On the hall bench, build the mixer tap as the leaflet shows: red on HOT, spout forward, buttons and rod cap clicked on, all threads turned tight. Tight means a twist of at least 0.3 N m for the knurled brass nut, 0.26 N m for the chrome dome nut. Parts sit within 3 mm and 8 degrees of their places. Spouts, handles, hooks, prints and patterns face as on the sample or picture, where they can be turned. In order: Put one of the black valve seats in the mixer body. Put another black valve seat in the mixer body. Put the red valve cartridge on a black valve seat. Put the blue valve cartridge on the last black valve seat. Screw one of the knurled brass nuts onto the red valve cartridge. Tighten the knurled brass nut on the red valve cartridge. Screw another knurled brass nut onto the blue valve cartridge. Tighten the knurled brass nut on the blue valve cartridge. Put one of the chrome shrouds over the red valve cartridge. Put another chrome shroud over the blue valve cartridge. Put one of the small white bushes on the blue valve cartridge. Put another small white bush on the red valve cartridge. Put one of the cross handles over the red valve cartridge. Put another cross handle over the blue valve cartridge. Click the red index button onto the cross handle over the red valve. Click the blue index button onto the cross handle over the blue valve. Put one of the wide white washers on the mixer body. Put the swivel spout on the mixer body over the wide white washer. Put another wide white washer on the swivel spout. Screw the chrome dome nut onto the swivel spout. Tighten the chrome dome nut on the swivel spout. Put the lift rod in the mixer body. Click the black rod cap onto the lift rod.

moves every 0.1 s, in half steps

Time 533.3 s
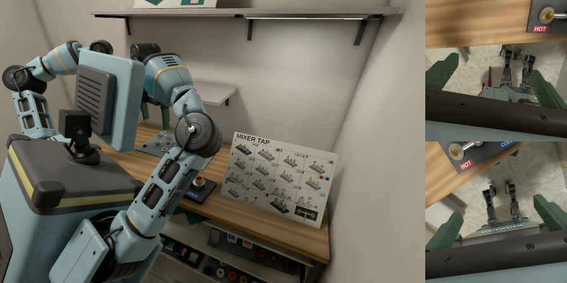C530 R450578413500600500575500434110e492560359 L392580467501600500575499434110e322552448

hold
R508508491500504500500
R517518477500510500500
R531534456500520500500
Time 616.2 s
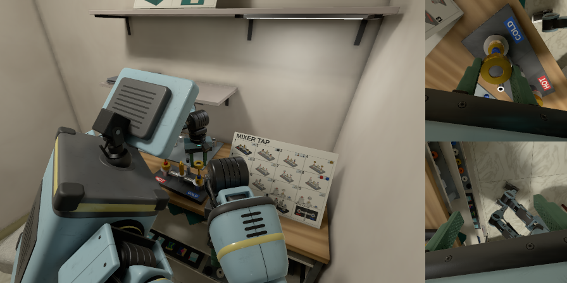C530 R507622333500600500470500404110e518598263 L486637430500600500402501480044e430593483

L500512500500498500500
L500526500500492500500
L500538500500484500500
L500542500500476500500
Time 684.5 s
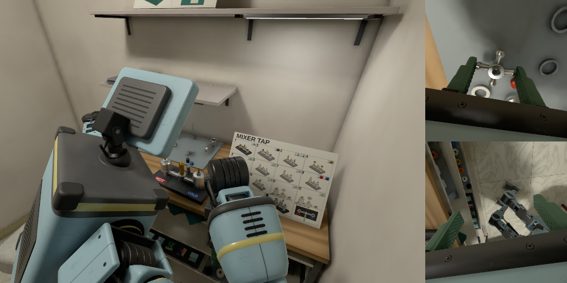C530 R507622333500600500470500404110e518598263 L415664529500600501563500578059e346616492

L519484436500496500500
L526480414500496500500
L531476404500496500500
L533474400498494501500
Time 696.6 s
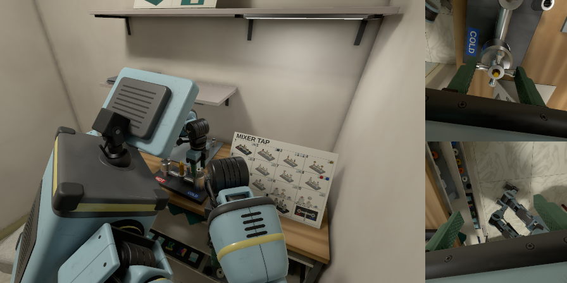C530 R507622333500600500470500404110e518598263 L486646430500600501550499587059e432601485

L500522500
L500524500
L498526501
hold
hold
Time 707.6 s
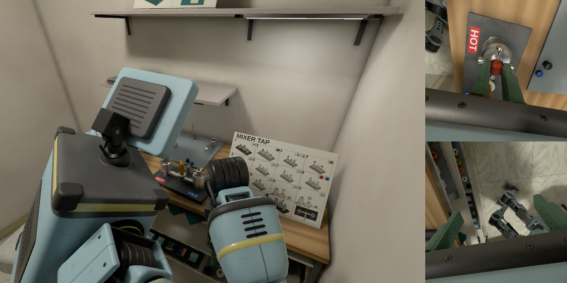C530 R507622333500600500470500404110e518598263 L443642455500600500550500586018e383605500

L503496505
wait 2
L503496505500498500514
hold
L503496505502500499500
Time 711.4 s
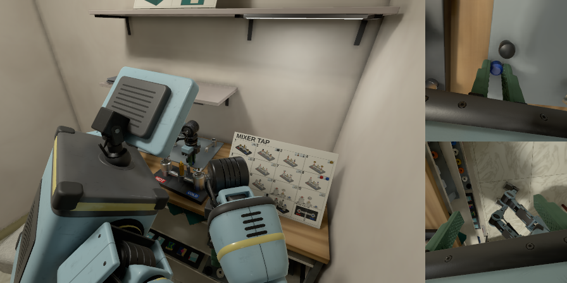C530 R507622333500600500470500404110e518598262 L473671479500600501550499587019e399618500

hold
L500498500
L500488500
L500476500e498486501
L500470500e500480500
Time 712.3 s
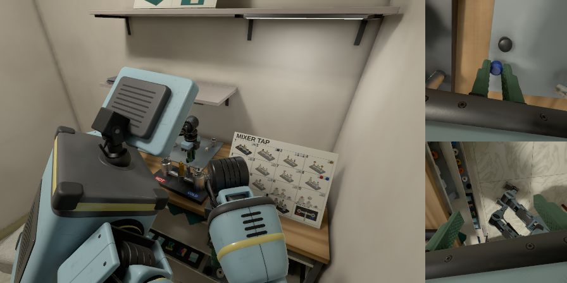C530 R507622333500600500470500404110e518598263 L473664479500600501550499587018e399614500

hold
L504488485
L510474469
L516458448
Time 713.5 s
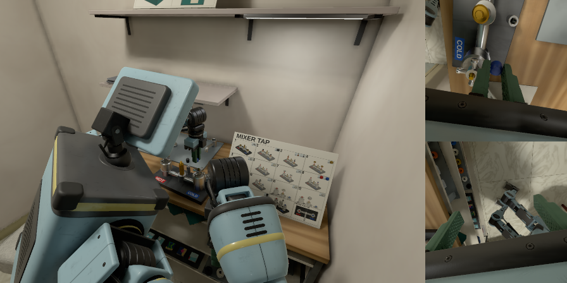C530 R507622333500600500470500404110e517597262 L483639442500600500550500587018e423600490

L516480438
L514496449
L512508460
L507510478
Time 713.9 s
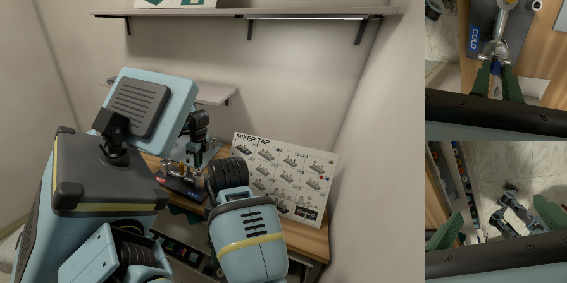C530 R507622333500600500470500404110e517597262 L486637430500600500550500587018e431597484

hold
L500500500
hold
hold
L498508501
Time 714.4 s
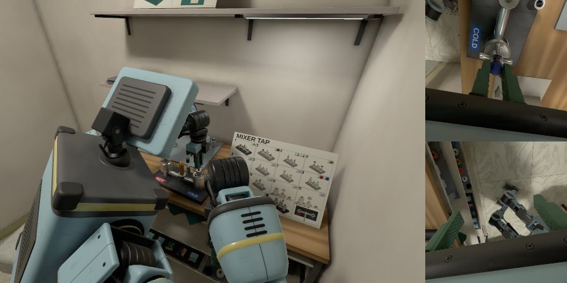C530 R507622333500600500470500404110e517597262 L486637430500600500550500587018e432598484

L497514499
L497518499
L500514500
L501508502
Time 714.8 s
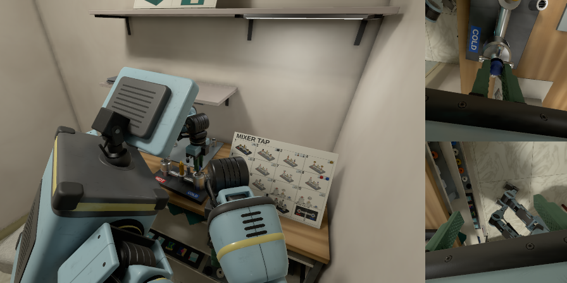C530 R507622333500600500470500404110e517597262 L486640430500600500550500587018e432599484

hold
hold
hold
L500508500
L500516500
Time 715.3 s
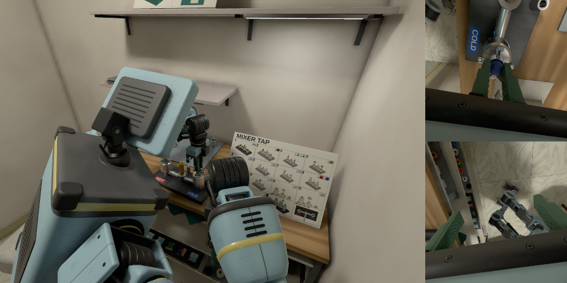C530 R507622333500600500470500404110e517597262 L486641430500600500550500587018e432600484

L500520500
L497526499
L498534501501500502500
L498542501
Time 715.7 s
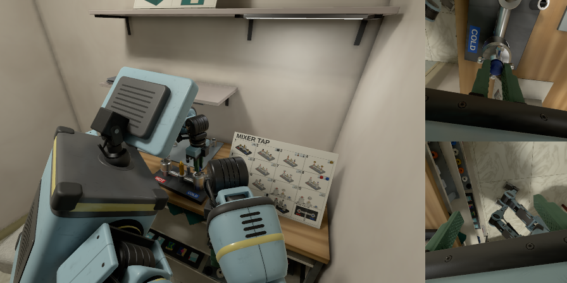C530 R506622333500600500470500404110e517597262 L486642430501600501550499587018e432600485

hold
hold
hold
L498530501
L498518501
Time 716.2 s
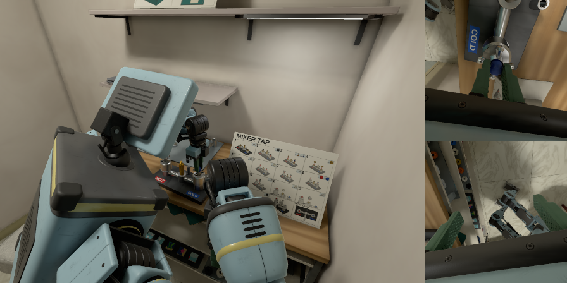C530 R506622333500600500470500404110e517597262 L486642430501600501550499587018e432600485

L498506501
L497496499
L497494499
hold
hold
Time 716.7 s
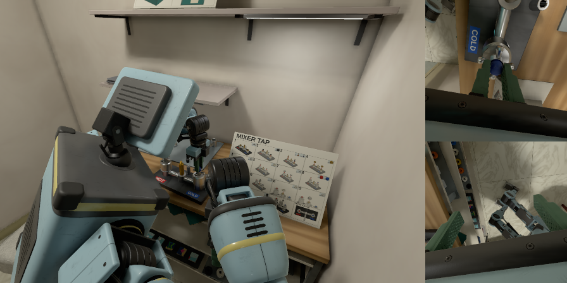C530 R507622333500600500470500404110e517597262 L486642430500600501550499587018e432600484

L498492501500500500514
hold
hold
hold
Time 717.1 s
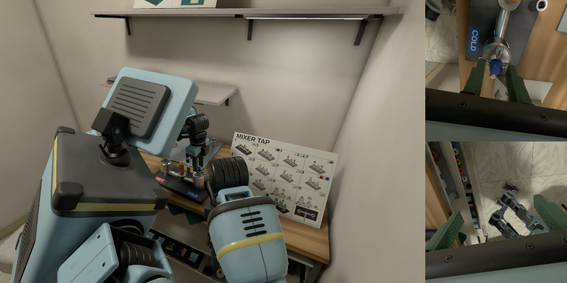C530 R506622333500600500470500404110e517597262 L485641430500600501550499587032e432600484

L502494499
L500482500e496482498
L497476509e489482502
L491480530500504500500
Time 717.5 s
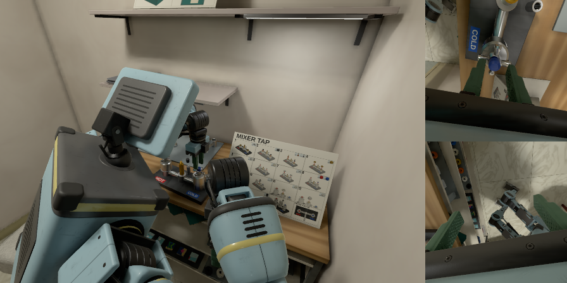C530 R507622333500600500470500404110e517598262 L485638431500600501550499587032e431597484

L486492551500506500520
L479504565500508500500
L471518575500510500500
L465532584500510500500
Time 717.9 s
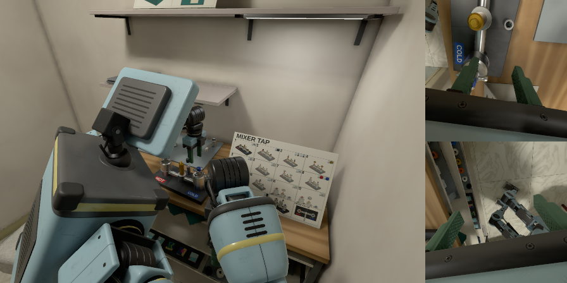C530 R507622333500600500470500404110e517598262 L481638444500600501555500584052e422600491

L460544588500512500500
L458550587500512500500e422532534
L455552586500512500500e417526530
L453550588501514502500e416528523
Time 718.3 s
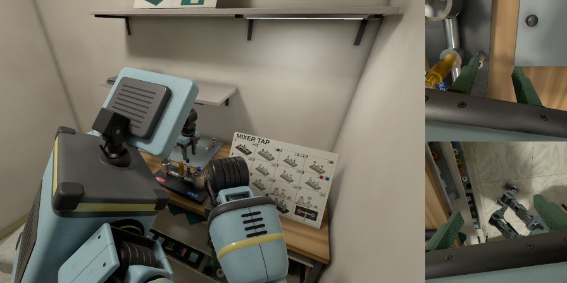C530 R507622333500600500470500404110e517598262 L471649465500600500563500578052e404607498

L453546588501514502500
L453538590500514500500
L449532593500514500500
L448524594502514499500
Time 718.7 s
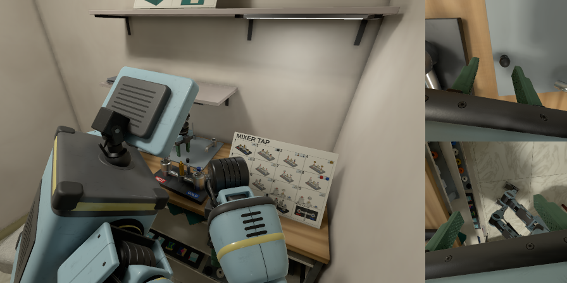C530 R507622333500600500470500404110e517597262 L460657485500600500571500570052e387613501

L448518594502514499500
L449512595500514500500
L449508595500516500500
L447506597501516502500
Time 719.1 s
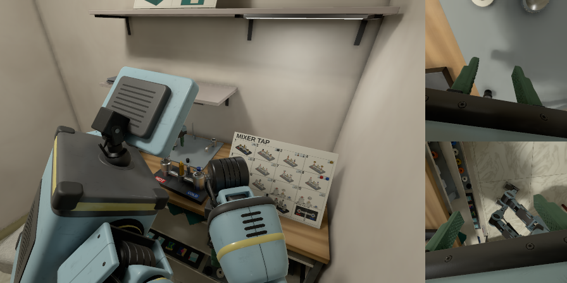C530 R507622333500600500470500404110e517597262 L449660506500600500579500562052e373615501

L447502597501516502500
L447500597500518500500
L447502597502518499500e473492496
L447504597502518499500
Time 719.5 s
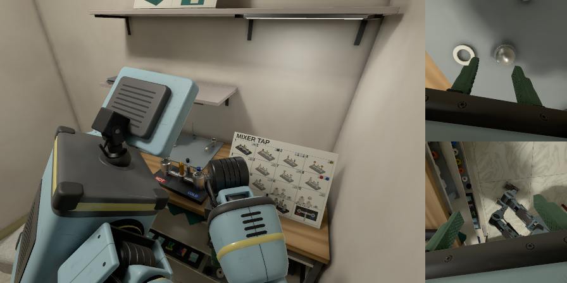C530 R507622333500600500470500404110e517597262 L438660527500600500586500551052e366615499

L449502595500518500500
L449502595501518502500
L450504597501518502500
L448506598502518499500
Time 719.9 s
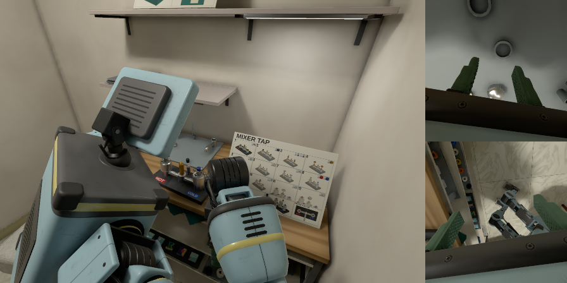C530 R507622333500600500470500404110e517598262 L428661545500600500591500541052e366615499

L449506595502518499500
L451506591501518502500
L459506581501516502500
L470506562503512501500
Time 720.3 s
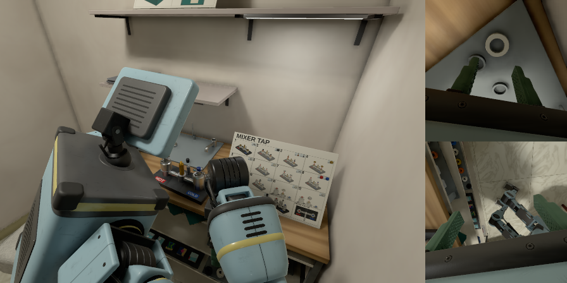C530 R507622333500600500470500404110e517598262 L416662566500600499596500529052e374615501

L481504540503508501500
L492500517
hold
hold
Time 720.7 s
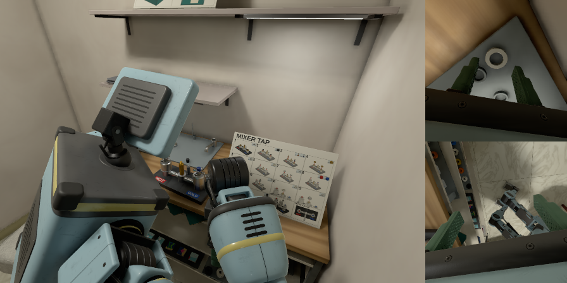C530 R507622333500600500470500404110e517598262 L414662569500600500597500526052e378615501

hold
L501512502
L501524502
L500530500
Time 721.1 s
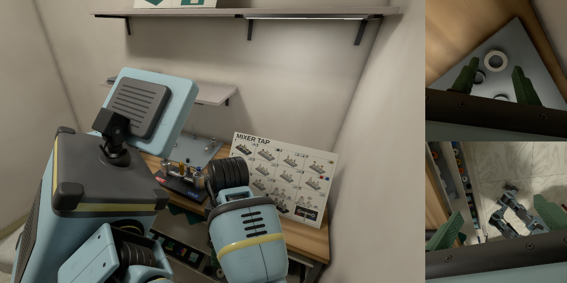C530 R507622333500600500470500404110e517598262 L414666570499600501597500526052e379616501

L500528500
L500526500
L500522500
L500512500
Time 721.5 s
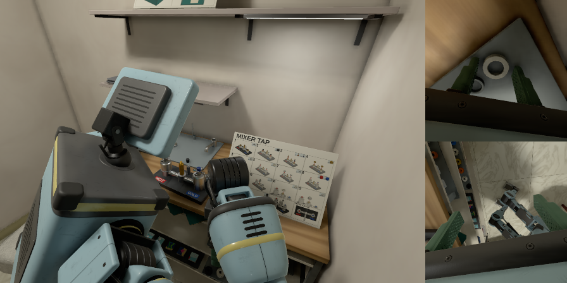C530 R507622333500600500470500404110e517598262 L415671570499600501597500526052e378618501

hold
hold
L500500500500500500482
hold
hold
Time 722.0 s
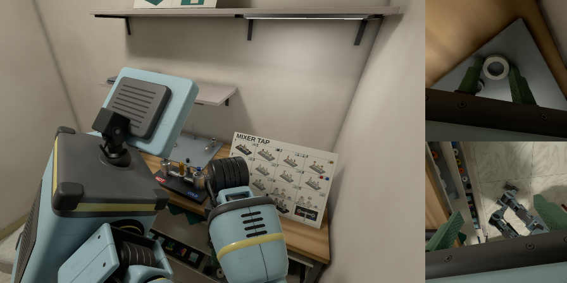C530 R507622333500600500470500404110e517598262 L414671570500600501597500526038e378618501

hold
L500498500
L500488500500500500495
L500476500
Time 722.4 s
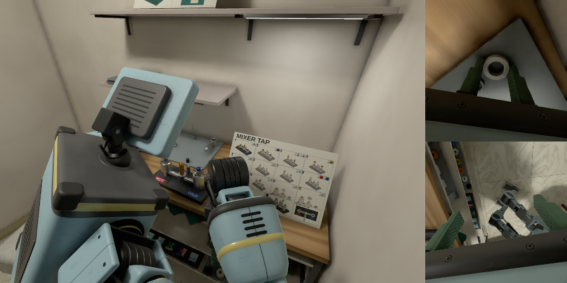C530 R507622333500600500470500404110e517598262 L414669570500600501597500526038e378618501

L500472500
L500474500
L500484500
L500494500
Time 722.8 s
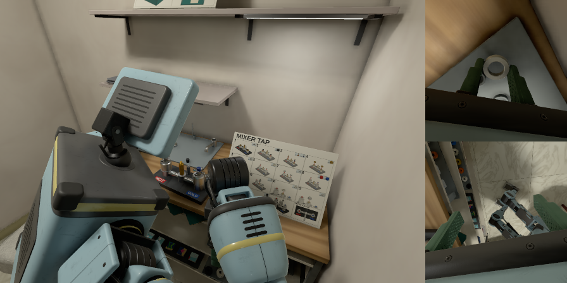C530 R507622333500600500470500404110e517598262 L414665570500600501597500526038e378616501

hold
hold
L506494481
L517488457
L524484433e442496493
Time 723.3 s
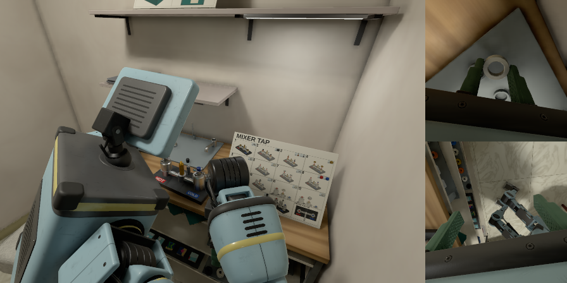C530 R507622333500600500470500404110e517598262 L416664565499600501596500526038e373616501

L530484412e437490490
L533488400e443496488
L537492395
L538496392
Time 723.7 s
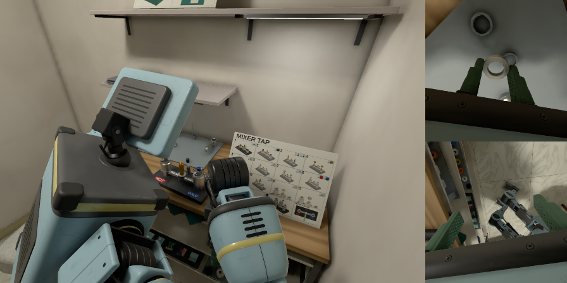C530 R507622333500600500470500404110e517598262 L423661545499600502597500526038e362615498

L538498392
L538500392
L539500391
L540496393
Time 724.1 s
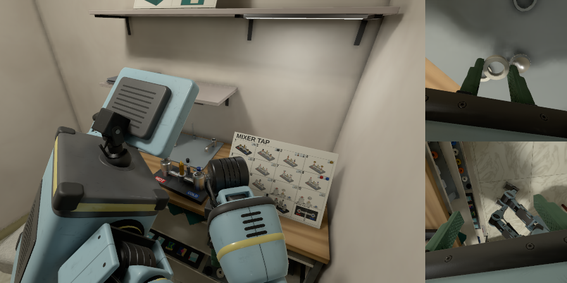C530 R507622333500600500470500404110e517598263 L431661522500600501597500526038e358616497

L542492394
L543486396
L543480396e537486511
L545472399
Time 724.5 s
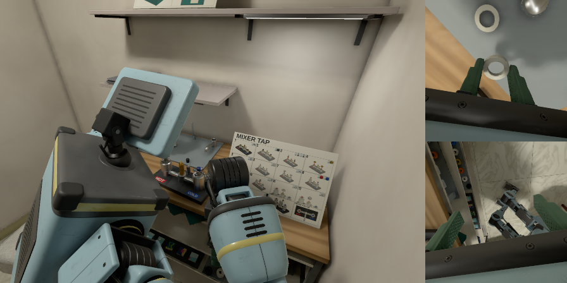C530 R507622333500600500470500404110e517598263 L440658499500600501596500526038e363615499

L546466401
L547458405
L546450411
L547444412
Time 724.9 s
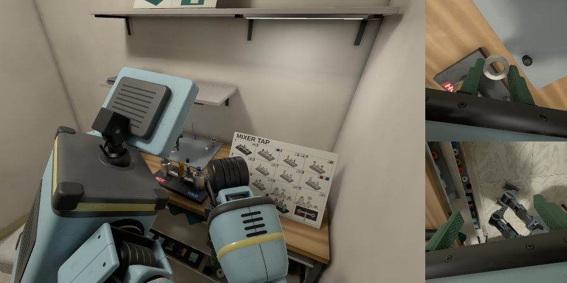C530 R507622333500600500470500404110e517597262 L450649479500600501596500526038e377611501

L547444412e584464499
L544448412e580458494
L541456411
L537472412
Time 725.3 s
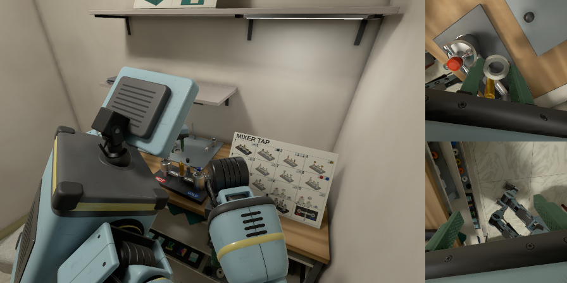C530 R507622333500600500470500404110e517597262 L459638460500600501596500526037e396603499

L530484416
L522498429
L515506444
L508508466
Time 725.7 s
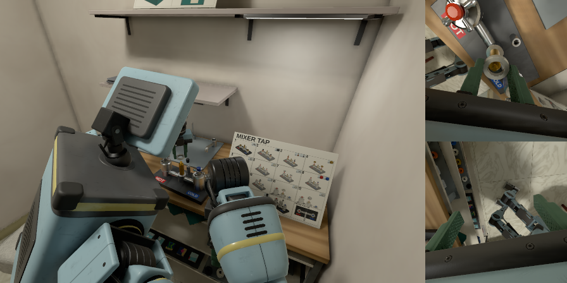C530 R507622333500600500470500404110e517597262 L464637444500600501596500526037e410600496

hold
hold
hold
L500508500e496496501
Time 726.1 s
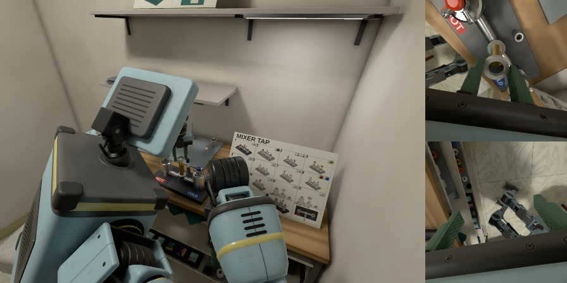C530 R507622333500600500470500404110e517597262 L464637443500600501596500526037e411600495

L500518500
L501520502
L501520502
L500518500
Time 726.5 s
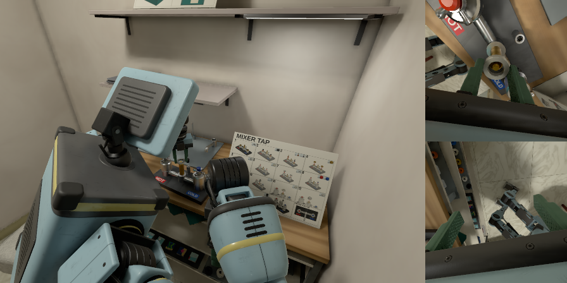C530 R507622333500600500470500404110e517597262 L465640443500600501596500526037e410601496

L500518500
L500520500
L500526500
L500530500
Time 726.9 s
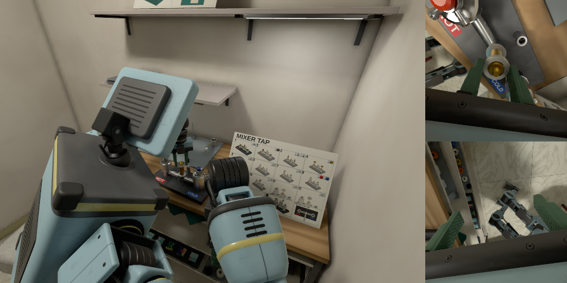C530 R507622333500600500470500404110e517597262 L464645443500600501596500526037e410604496

L500532500
L500534500
L500534500
L500534500
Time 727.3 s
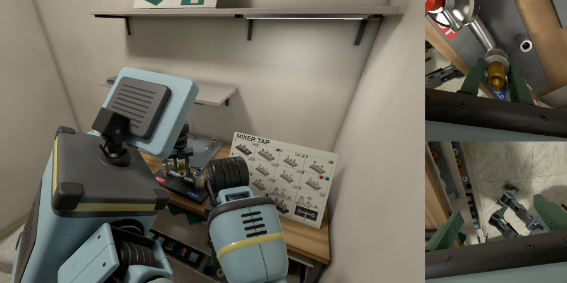C530 R507622333500600500470500404110e517597262 L465652443500600501596500526037e410608497

L500532500
L500524500
L500516500
L500508500
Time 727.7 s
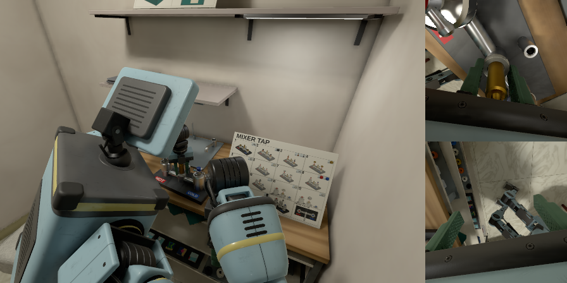C530 R507622333500600500470500404110e517597262 L464658443500600501597500526037e410610497

hold
hold
L500506500500500500515
hold
hold
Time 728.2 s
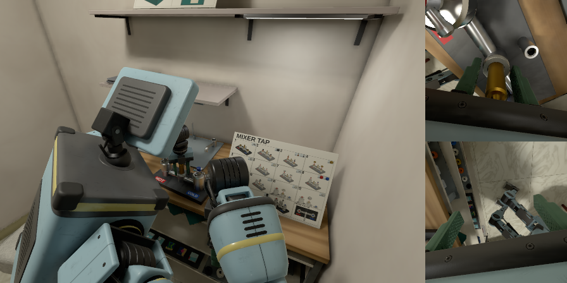C530 R507622333500600500470500404110e517597262 L464659443500600501597500526052e410611497

hold
L500488500
L500470500e499476498
L500452500
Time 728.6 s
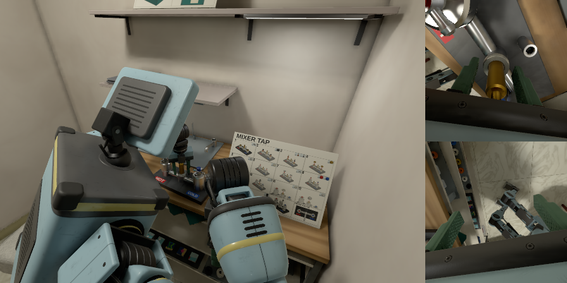C530 R507622333500600500470500404110e517597262 L464656443500600501597500526052e410609497

L500442500
L500438500
L500438500
L499448503500502500500
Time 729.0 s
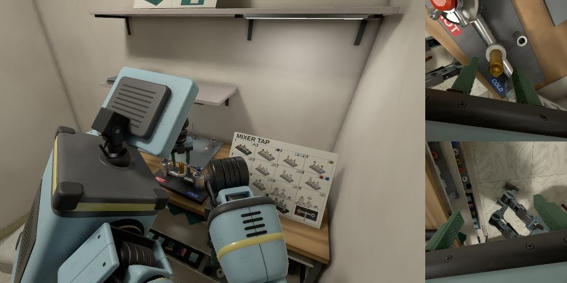C530 R507622333500600500470500404110e517597262 L465643443500600501596500526052e410602496

L498464511
L496484527500504500500
L496500544500506500500
L503520558500510500503
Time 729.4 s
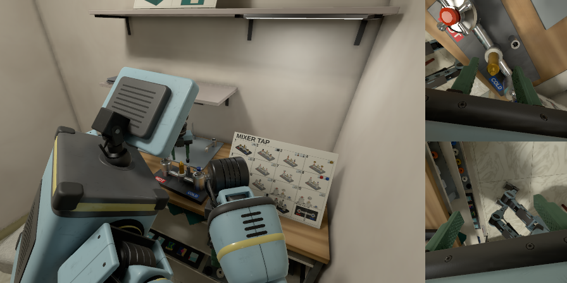C530 R507622333500600500470500404110e517597262 L464639448500600501597500523052e407602497

L515542568500514500500
L522562572500514500500e472534512
L526572574500516500500e477534509
L523564566500516500500
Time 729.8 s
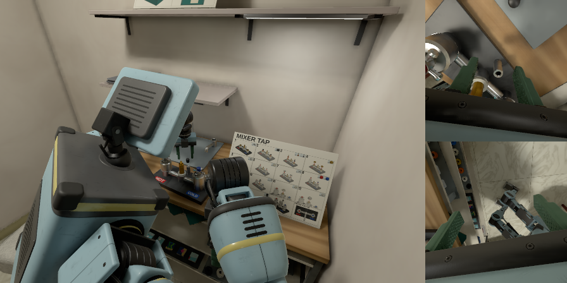C530 R507622333500600500470500404110e517598262 L468650463500600500599500512055e401609499

L519548553502512499500
L511528531502506499500
L505512514
hold
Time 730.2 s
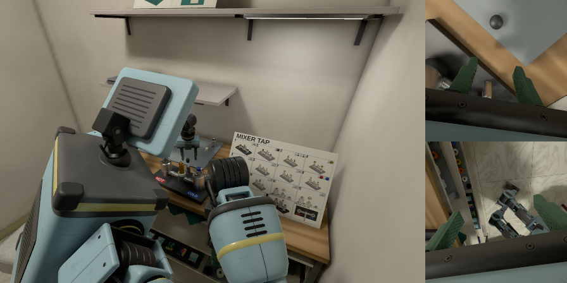C530 R507622333500600500470500404110e517598262 L471657471500600500600500507055e399613500

hold
hold
B502498499
B507491496
